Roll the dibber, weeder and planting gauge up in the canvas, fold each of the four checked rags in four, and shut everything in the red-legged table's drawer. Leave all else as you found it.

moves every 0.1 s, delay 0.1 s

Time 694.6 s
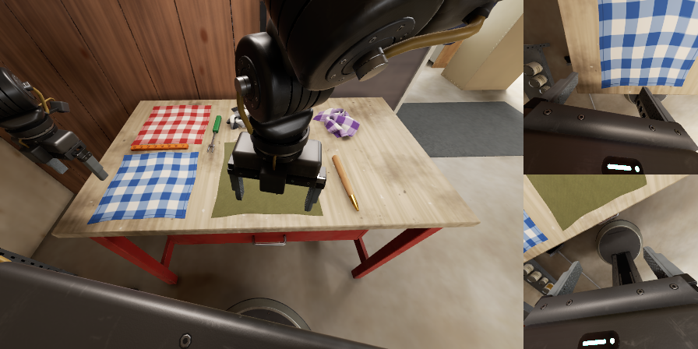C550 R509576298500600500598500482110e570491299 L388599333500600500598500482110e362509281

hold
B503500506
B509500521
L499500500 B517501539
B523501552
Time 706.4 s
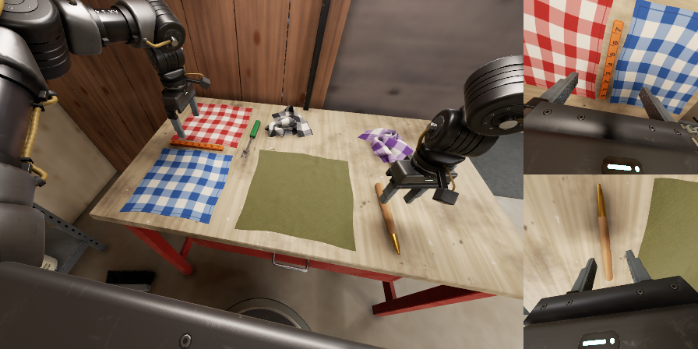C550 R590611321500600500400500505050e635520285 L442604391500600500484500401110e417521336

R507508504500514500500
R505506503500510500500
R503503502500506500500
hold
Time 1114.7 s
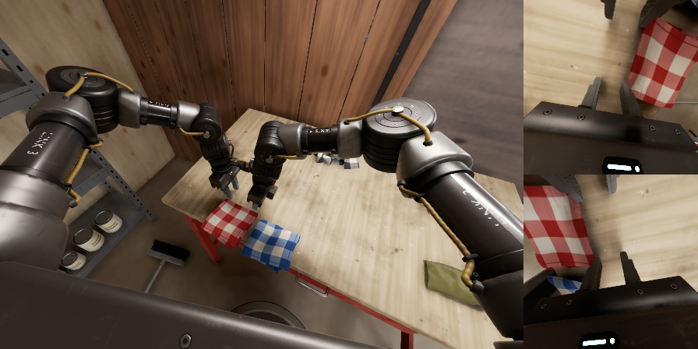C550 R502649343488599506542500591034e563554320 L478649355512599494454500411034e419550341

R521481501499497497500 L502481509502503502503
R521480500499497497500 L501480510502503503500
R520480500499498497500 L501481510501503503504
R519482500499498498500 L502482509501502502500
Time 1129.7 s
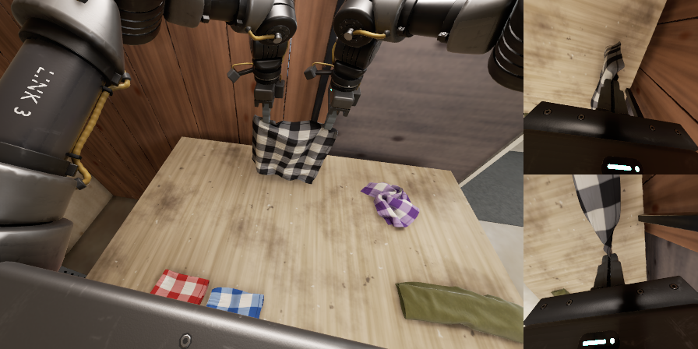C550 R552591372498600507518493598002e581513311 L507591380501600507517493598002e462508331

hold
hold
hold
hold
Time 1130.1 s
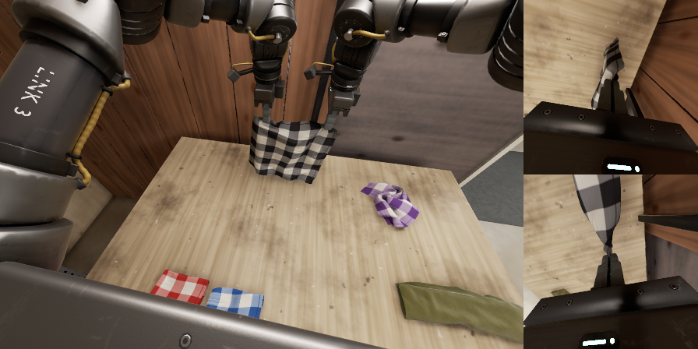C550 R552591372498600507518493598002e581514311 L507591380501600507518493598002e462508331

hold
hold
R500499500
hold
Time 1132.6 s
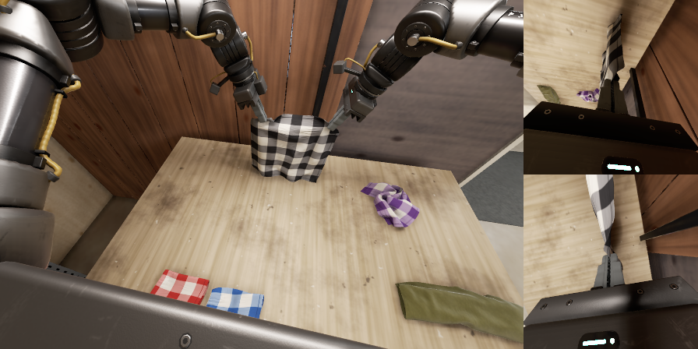C550 R554591371461591514519493598002e611523305 L505591380541591500516493598002e430516336

R500499500500500503500
R500500500500500501500
hold
hold
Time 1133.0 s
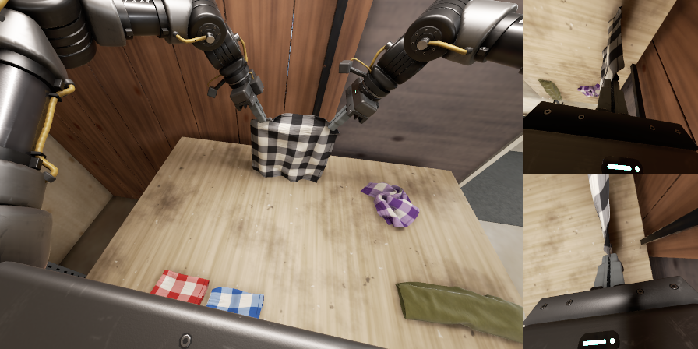C550 R554591371458590514519493598002e612524305 L505591380544590499516493598002e428517337

hold
hold
hold
hold
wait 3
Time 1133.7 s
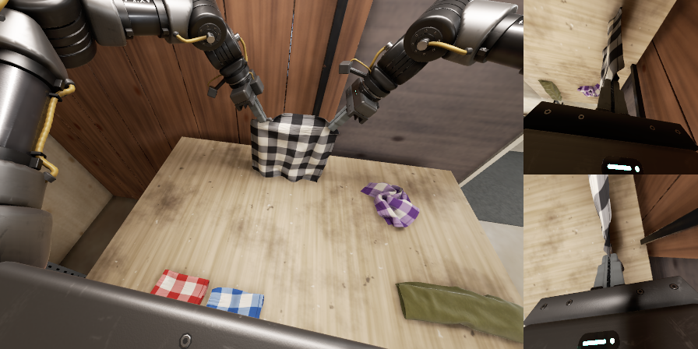C550 R554591371458590514519493598002e612524305 L505591380544590499516493598002e428517337

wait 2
R500500502501500500500 L500500502501500500500
R501500505502501500500 L501501505502500499500
R501501509504501499500 L502502509504499499500
R502502512507501499500 L502502512506499499500
R502504515508502499500 L503503515508498499500
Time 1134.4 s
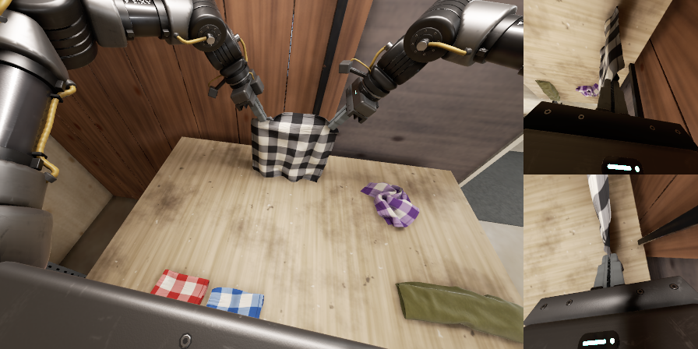C550 R555591374459589518520489597002e612525305 L505591383545589503515489598002e428518337

R503505515509502499500 L503504515509498498500
R503506512508502499500 L502506512508499498500
R502508507506502499500 L501508507506499499500
R500510501504501499500 L500510501504499499500
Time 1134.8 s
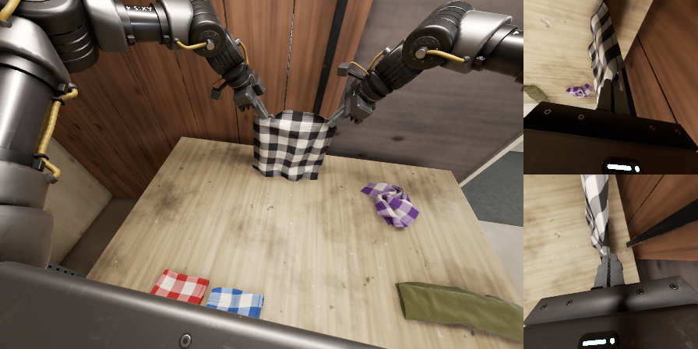C550 R556593380461587529522478595002e614528305 L506593388547587514513478597002e427520337

R499511496503501499500 L499511496503499499500
R498511491503500500500e510504495 L497512491503499499500
R498511487503500500500 L497512487
R498512484 L497512484503500500500
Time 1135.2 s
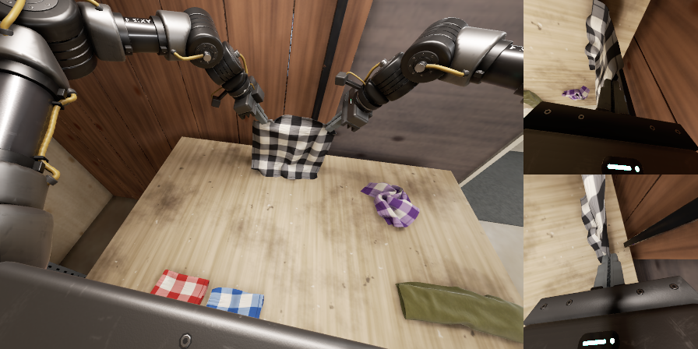C550 R555598377462586533523474594002e618530303 L506598386547586518511474596002e422523337

R497513483502501499500 L497512483503500500500
R497514482503501499500 L497514482503499500500
R496514481 L496515482502499499500
R496516480502500500500 L496516480502500499500
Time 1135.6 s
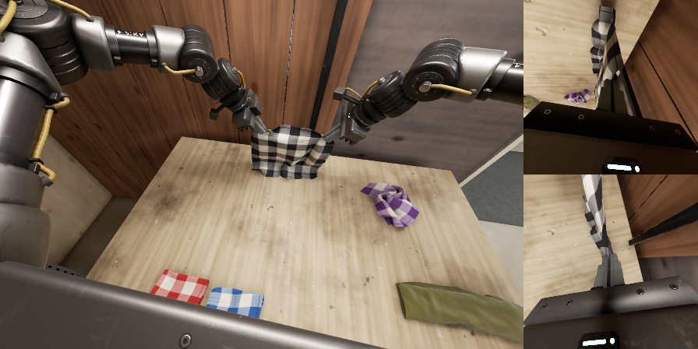C550 R554604370463585537524470592002e623533301 L505604379547585522510470595002e418526337

R496517480503500500500 L496516480502500500500
R497518479503501500500 L496518479503500500500
R497518480503501500500 L497518480503499500500
R497519479 L496518479503499499500
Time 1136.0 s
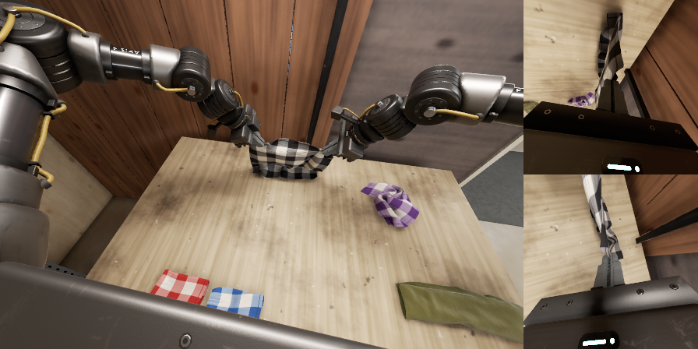C550 R553611362463584540525467591002e627539299 L503611371548584525509467594002e414530337

R496518479502500499500 L496519479
R496518479503501499500e504509498 L496519479502500499500
R496518480 L496518480503500500500
R496519479502500500500 L496518479503499500500
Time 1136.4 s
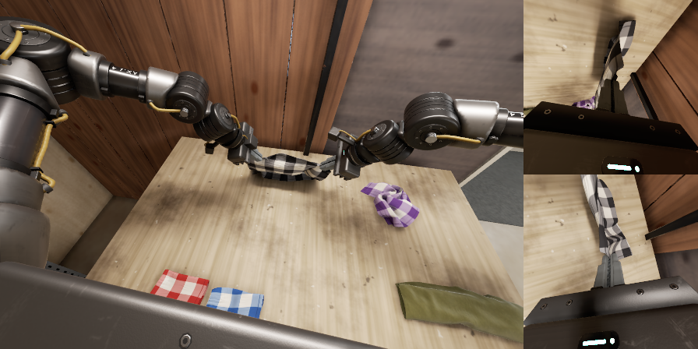C550 R551618354465583544525463590002e629543297 L501619362549583528508464593002e411535338

R497519479503500500500 L497519480503499499500e498510501
R496518480 L497519480e498512501
R496518480502501500500 L496518480502500500500
R496518480502501500500 L496518480502500500500
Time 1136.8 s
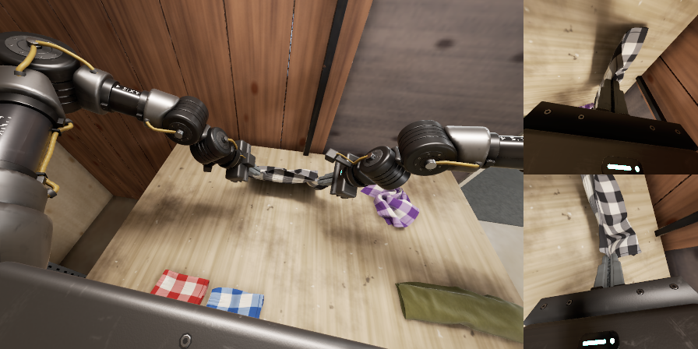C550 R549626345465581546525460588002e631550297 L500626354549581532507460592002e410540338

R496518480 L496518480
R497518481501500499500 L497517481501500500500
R497518481501500499500 L496517481501499500500
R496517481 L496517481
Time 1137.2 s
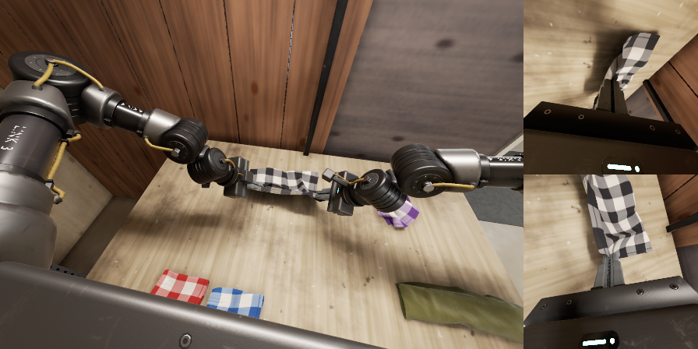C550 R548634337466580549526458587002e631557296 L499633346549581533507458591002e410548339

R497517481501500500500e501516497 L496518481501500500500
R497517481501500500500e501516497 L497517481
R497516481 L497517481501500499500
R497516482501500500500 L497516482
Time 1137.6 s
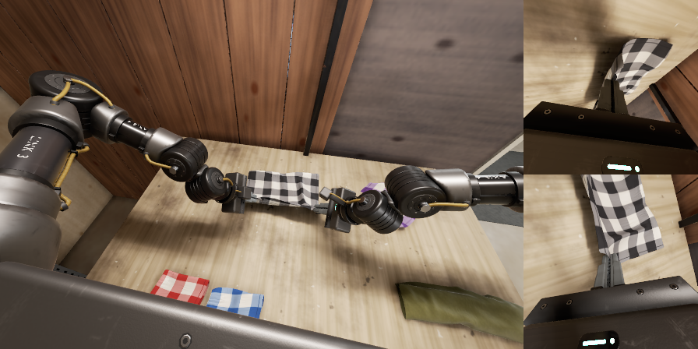C550 R547641329466580549526457587002e632564295 L497641338549580534506457590002e410556338

R497515483 L496515483501500500500
R497513485 L497512485
R497510486 L498511486
R498509487499500500500 L498510488499500500500
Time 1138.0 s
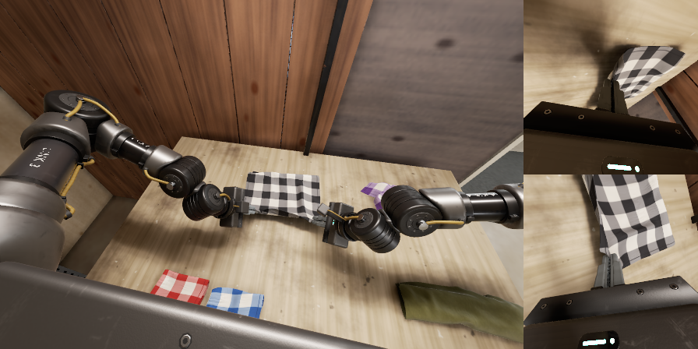C550 R546647323466580550526457586002e632571293 L496646332549580535506457590002e408564337

R498508488 L498508488e500508499
R497508489499499500500 L497508488499501500500e499507498
R498508489499499500500 L498507489499501500500e499507498
R498507490499500500500 L498507490e499509497
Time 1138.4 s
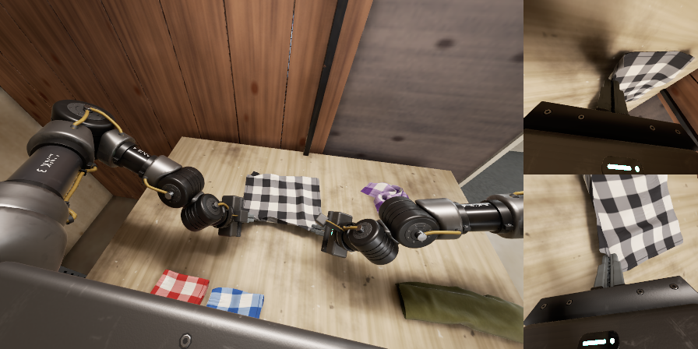C550 R545650318466580549525458587002e632575291 L495650327549580534507458590002e408568336

R498506491 L498506491499500501500e498510498
R498504493499500501500 L499504494e499508498
R500502496 L499503496e500504499
R501501498
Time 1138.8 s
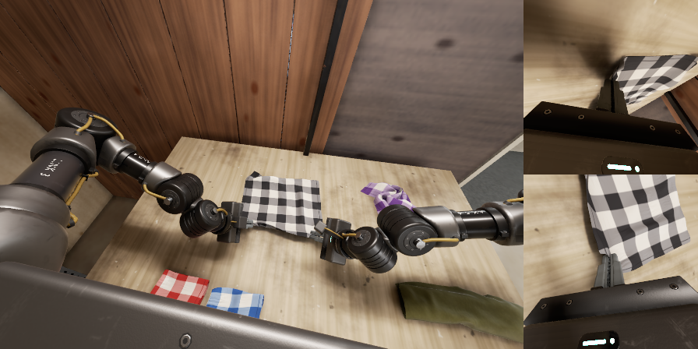C550 R544653314465581548526459588002e633578290 L494653323549581533507459591002e408571335

R500501499
hold
hold
hold
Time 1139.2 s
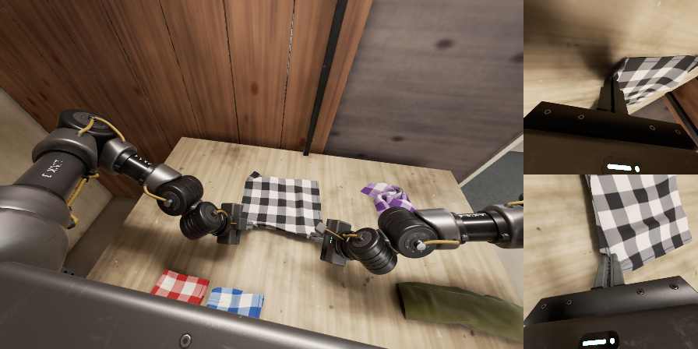C550 R544653314465581548526459588002e633578289 L494653323549581533507459591002e408571335

R501497501 L501497501
R501494503 L501494503
R502488506499500500500 L500488506499500500500
R502483509 L500484509
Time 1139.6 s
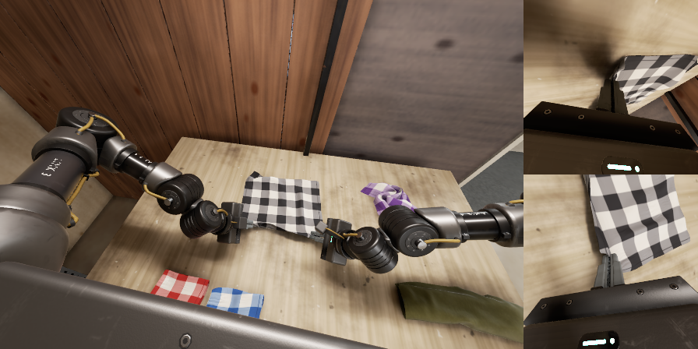C550 R544651315465581548526460588002e632575291 L494651324549581533507459591002e408568336

R503479511499500499500 L500479512499500501500
R504477512498499499500e496465513 L501476513498501501500
R504475513498499500500e497463510 L501474513
R504474513498500500500 L501474513
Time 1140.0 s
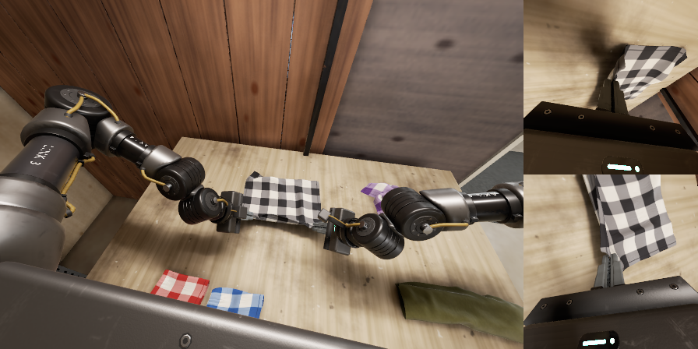C550 R546642320465582546525461589002e631562296 L495642329549582530508462592002e410554338

R504473513498500500500 L501474514499500501500
R504473514 L501474515498500501500
R504475516498500500500 L502474516498500501500e499468497
R504474517498500500500 L502474518498500501500e498469496
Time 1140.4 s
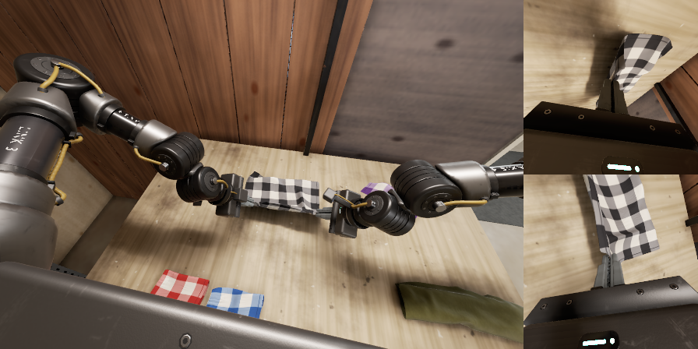C550 R547632325464583543525464590002e631550297 L496631335548583528508464593002e410541338

R505473519498499500500 L502474519498501501500e497471495
R505474519498499500500 L502474520498501501500e496473494
R505474521498500500500 L503474520498500501500
R504474521498500500500 L503474521498500501500
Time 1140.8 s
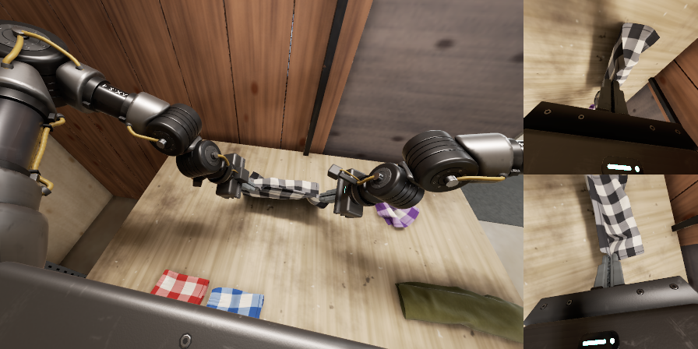C550 R548621333464584540524467591002e631540295 L497621343548584525509467594002e409530336

R504473521498499500500 L503473521498500501500
R505473521498499500500 L503474521498501501500
R505474521497500500500 L503474521498501501500
R505474521497500501500e496481498 L503474521498501501500
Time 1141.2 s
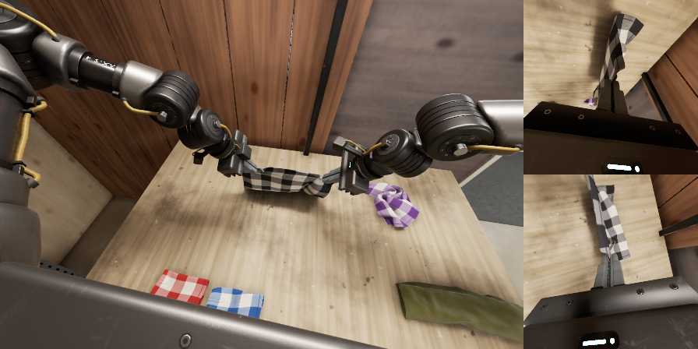C550 R550610342463585537524470592002e631532294 L498610351548585522510470595002e409523334

R505475521 L503475521498500501500
R505475521498499500500 L503475522498500501500
R504477521 L503477522498500501500e506486497
R504478522 L503479523e507487498
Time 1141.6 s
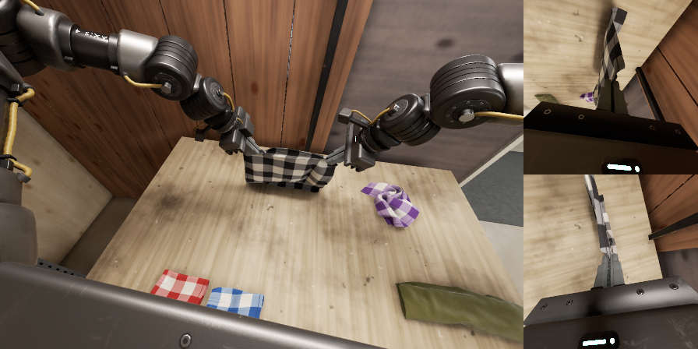C550 R552599350462586534523473594002e628525294 L500599360547586519511473596002e411517332

R505479524499500500500 L503480524499501501500e508489499
R505481523 L503482523e509493500
R505482523499500500500 L504482523499500500500e511493500
R505483523 L504483523499500500500e512492500
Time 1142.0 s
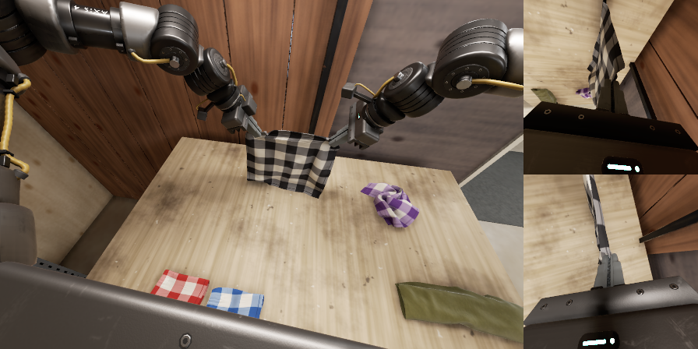C550 R553591360462586532523475594002e625521296 L501591369547587517512475596002e414514332

R505483524499500500500 L504482524
R505483523 L503483524
R505485522 L503486523500500501500
R505488521 L503489521499500501500
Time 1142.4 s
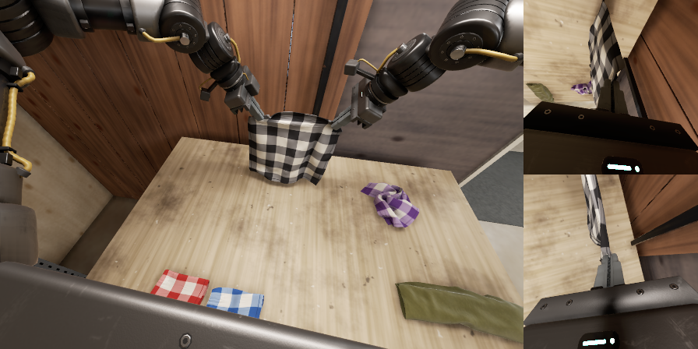C550 R555584369461587531523476594002e619518298 L503584378547587516512476596002e419511332

R505492520500500500500 L503492520
R504495518 L502496518
R504498516 L502499516
R503500513500500499500 L501501513
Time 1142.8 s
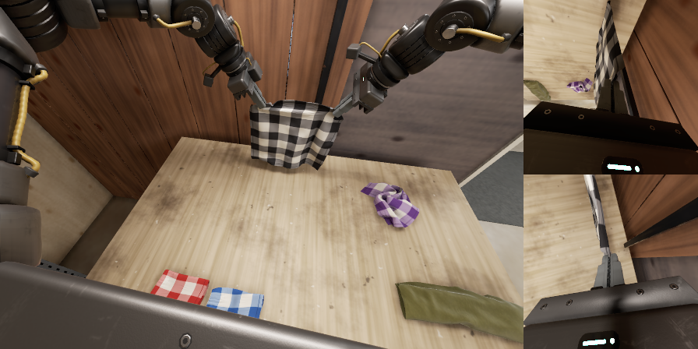C550 R556580376461587531523477595002e615517301 L505580386547587515512477597002e425511333

R502502509 L501502509
R502502505 L500502506
R502501503
hold
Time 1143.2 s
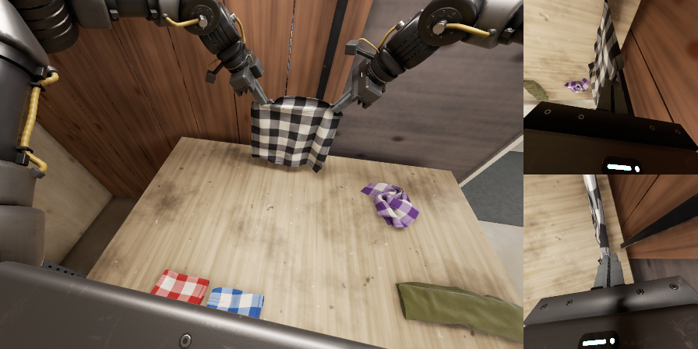C550 R557581380461587531523477595002e613518302 L505581389547587515512477597002e427511334

hold
L499501501
hold
hold
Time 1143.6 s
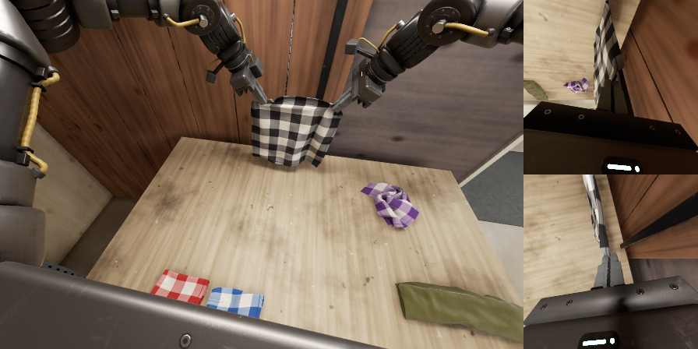C550 R557580380461587531523477595002e613518302 L505580389547587515512477597002e427511334

hold
hold
hold
hold
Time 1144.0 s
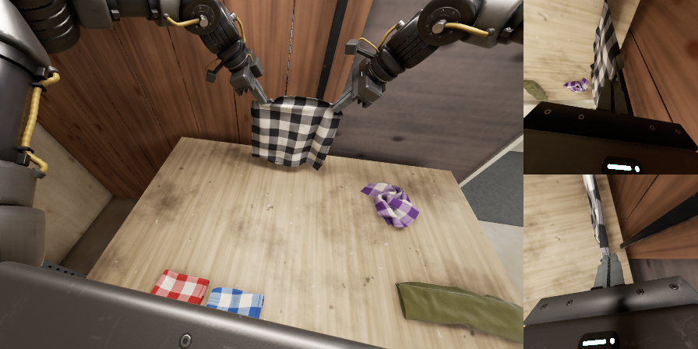C550 R557580380461587531523477595002e612518302 L505580389547587515512477597002e427511334

hold
hold
hold
hold
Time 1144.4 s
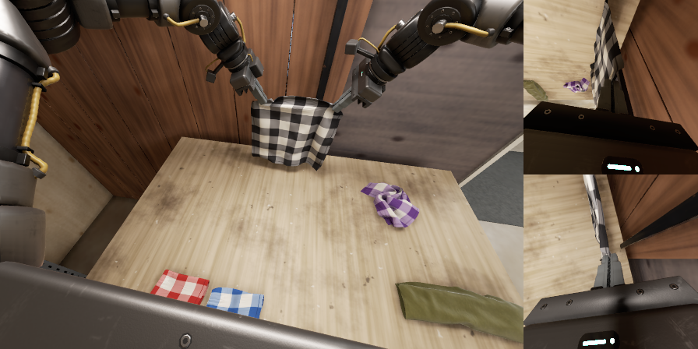C550 R557580380461587531523477595002e612518302 L505580389547587515512477597002e427511334

hold
hold
hold
hold
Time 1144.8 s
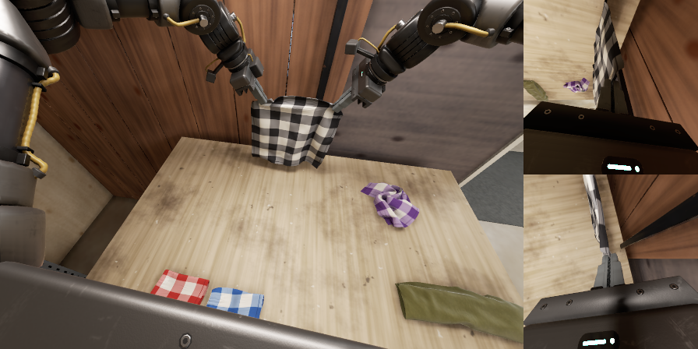C550 R557580380461587531523477595002e612518302 L505580389547587515512477597002e427511334

hold
hold
hold
hold
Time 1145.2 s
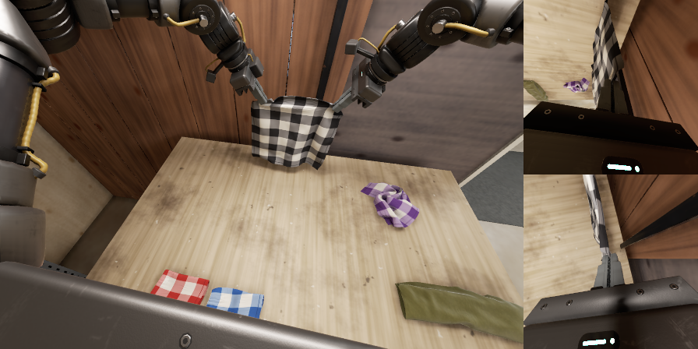C550 R557580380461587531523477595002e612518302 L505580389547587515512477597002e427511334

hold
hold
hold
hold
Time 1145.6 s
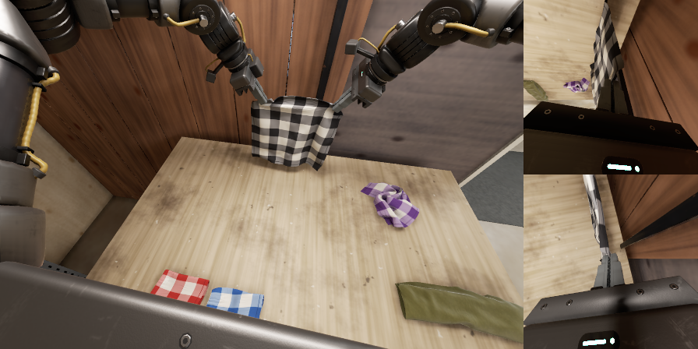C550 R557580380461587531523477595002e612518302 L505580389547587515512477597002e427511334

hold
hold
hold
hold
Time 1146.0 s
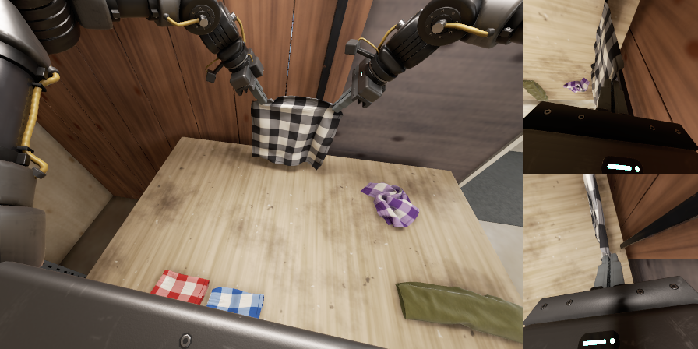C550 R557580380461587531523477595002e612518302 L505580389547587515512477597002e427511334

hold
hold
hold
hold
hold
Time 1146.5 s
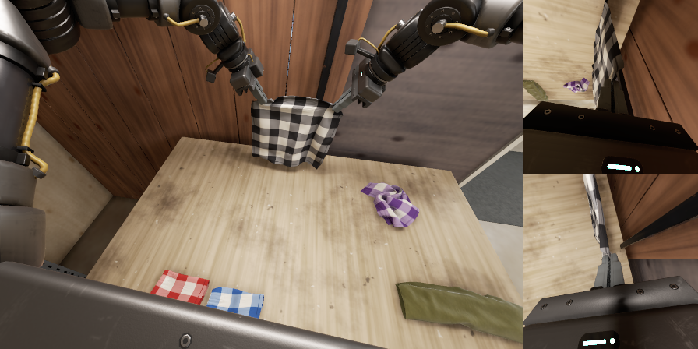C550 R557580380461587531523477595002e612518302 L505580389547587515512477597002e427511334

hold
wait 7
R501503500 L499503500
R501505500 L499505500
R501508499 L499509499
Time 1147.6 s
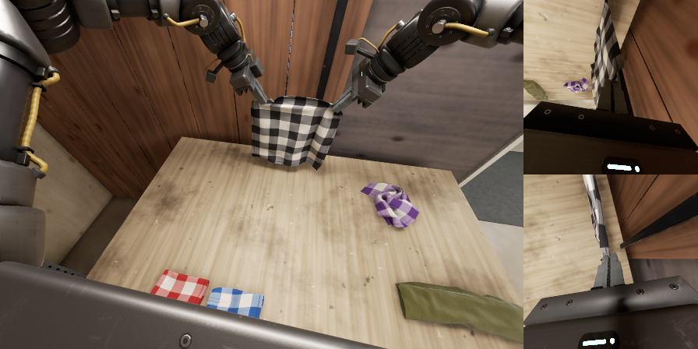C550 R557581380461587531523477595002e613518302 L505581389547587515512477597002e427512334

R501511499 L499512499501500500500
R501514498501500500500 L498514498
R500516497 L498515497502500500500
R500515494502500499500 L498515494
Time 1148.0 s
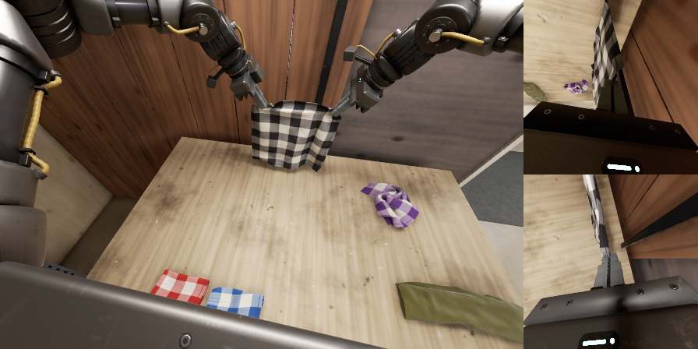C550 R557585379461587531523476594002e615521302 L505585388547587516512476596002e425514335

R499514491502500499500e510504495 L498515492502500500500
R499513487502501499500 L497513488502499500500
R498512485502501499500 L496512485503499500500
R498511483503501500500 L496511483
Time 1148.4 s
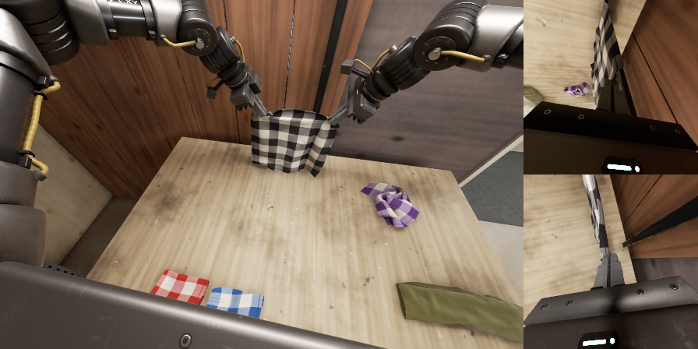C550 R556590375462586534523473593002e618523301 L505590385547586519511473596002e421516335

R498511482503500500500 L496511483502500500500
R498511481502500500500 L496512481503500500500
R498511480502501499500 L496512480503499500500
R497512479503501499500 L495512480503499500500
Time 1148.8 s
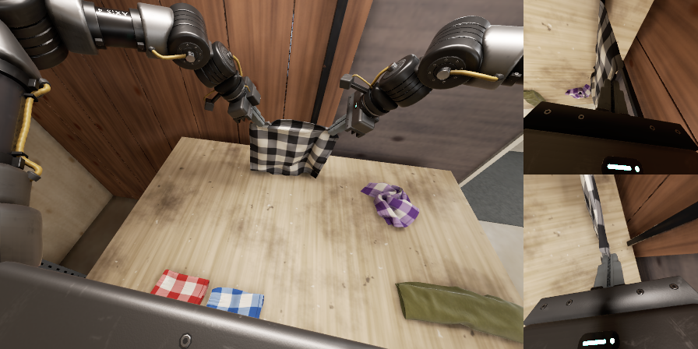C550 R555594368462585537524470592002e624525298 L503594377548585522510470595002e416518334

R497513479 L495513480
R497515480502500499500 L495515480502500500500e491504499
R497517480502500499500 L495517480503500500500e492505499
R497518480503500499500 L495519480503500500500e493507500
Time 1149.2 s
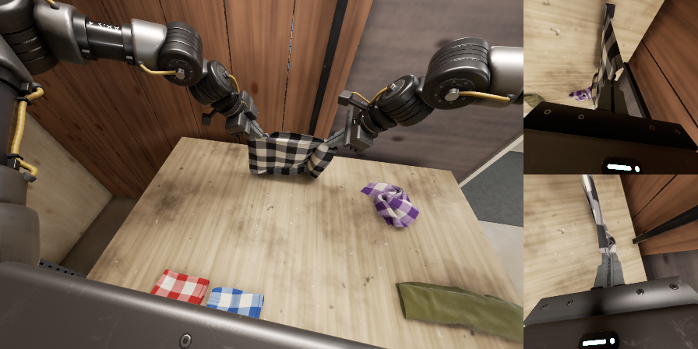C550 R553599360464584540524467591002e627528296 L502599369548584525509467594002e412519334

R497519479503501500500 L495519479503499500500
R497519479503501500500e507509497 L495519480502499500500
R497521479 L495521479502499500500
R497520480502500499500 L496521480502500500500
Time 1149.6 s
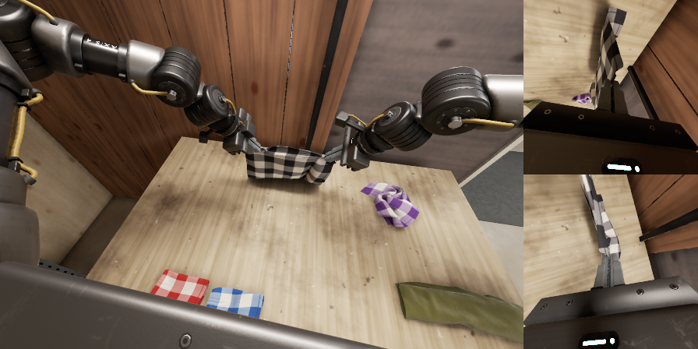C550 R552607352464582544525463589002e630532295 L500607361548583529508463593002e410523334

R497521480 L496521480502500500500
R497521480 L495521481
R497521480501500500500 L495521480
R498522480 L495522480
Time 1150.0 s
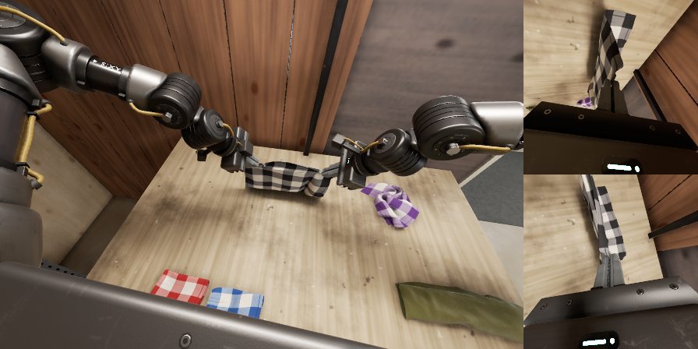C550 R550615344465582545525462589002e631538295 L499615353549582530508461592002e409529336

R498521480500500500500 L496522480
R497521480 L496522480e502514504
R497522480499500500500 L495522480e503514504
R497522480 L495522480499500501500
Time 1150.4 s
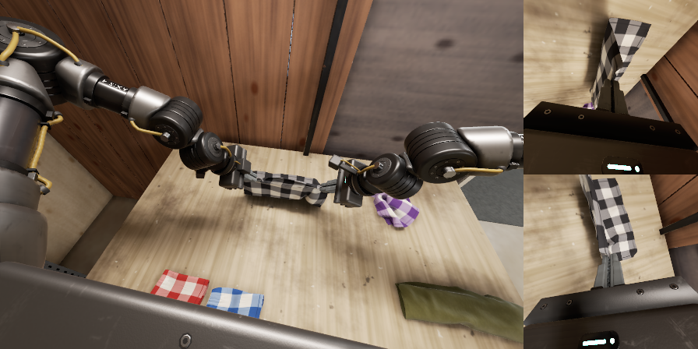C550 R549623336464582545525462589002e631544296 L497623345549582530507461592002e410535337

R497522479 L495522480
R497522479e499517502 L496522480
R497522479499500500500 L496522480
R497521480 L495522480
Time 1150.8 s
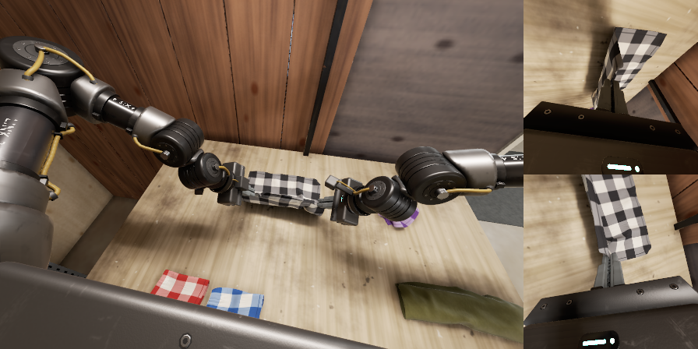C550 R547632328464582545525462589002e631551296 L496631338548582529508462592002e411543339

R497521480 L495521480499500500500
R497521480 L495521480
R498520481499500500500 L496520480499501501500
R498518482 L496519482
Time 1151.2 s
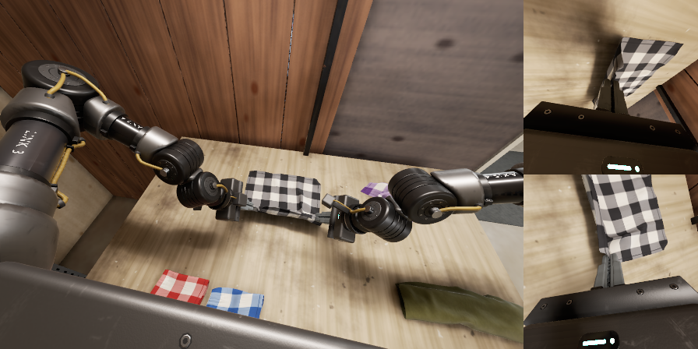C550 R546640320464582544525463590002e631560296 L495640330549583528508464593002e410552339

R498517483499500500500 L496517484499500501500
R498515485498499500500 L496515486499500501500
R498512487 L496513487498500501500
R499511488498500500500 L497511488
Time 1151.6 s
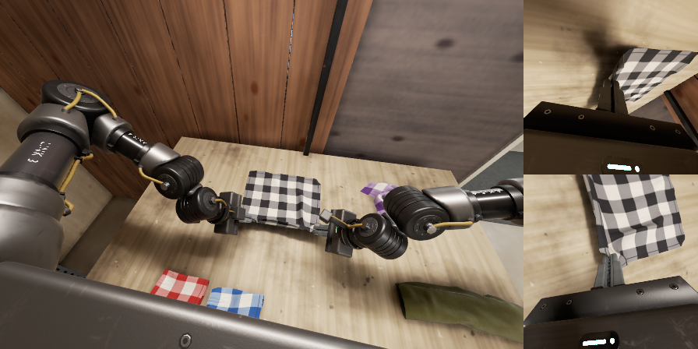C550 R545646314463583541524466591002e631567294 L493646324548584527509465593002e410559338

R499511488498500500500 L497510489498501501500
R499510489498500500500 L497511489498501501500e493518496
R499510489498499500500 L497510490498500501500
R499509489 L497510490498500500500
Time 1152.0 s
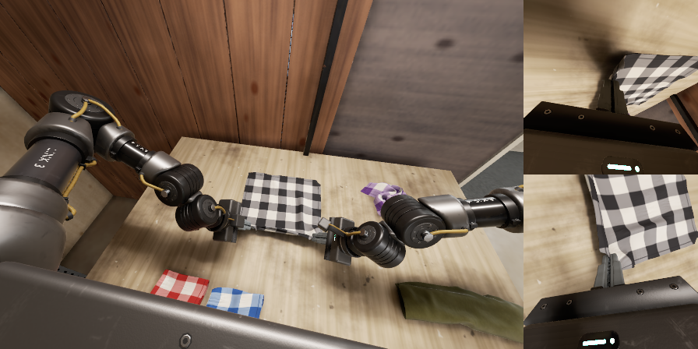C550 R544650310463584539524468592002e631571293 L493650319548585524510468594002e408565337

R500508491498500500500 L498508491
R500506493 L498506494499500501500
R500504496 L498504496
hold
